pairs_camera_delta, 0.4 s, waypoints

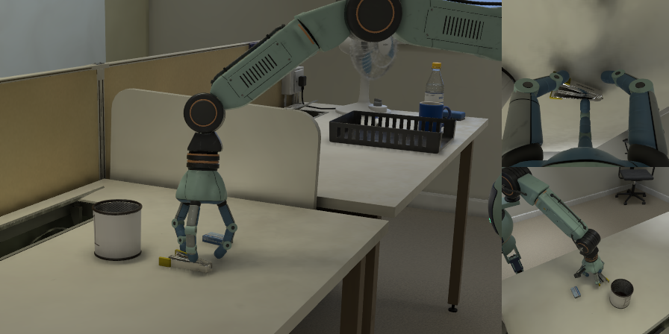R -94 153 1457, -4 100 3, 74 5 -68, 56, tips 0 -36 147, 30 18 146, -32 18 147. Camera 511, 2 -97 -23

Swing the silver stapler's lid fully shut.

position x=+1 y=-10 z=-2 rotation rx=+0.4 ry=-0.6 rz=-0.5 grip=-2 thumb thumb_x=+0 thumb_y=+0 thumb_z=-1 index index_x=+0 index_y=+0 index_z=+0 middle middle_x=+3 middle_y=+1 middle_z=-1
